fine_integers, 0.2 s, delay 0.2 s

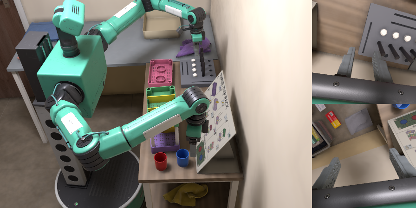R 636 -395 339, -1 0 -100, 6 100 0, 88. L 599 323 255, 0 -1 -100, -20 98 -1, 32. Base. Camera 677 -1195 1269, -15 72 -67, 99 15 -7
63584,-39523,33892,-972,-31346,66,8800,59870,32282,25473,3098,-31232,136,3172,0,0,0

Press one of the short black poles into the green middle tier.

63584,-39511,33899,-972,-31344,73,8800,63327,39603,19519,3110,-31267,78,3172,17,-2,0
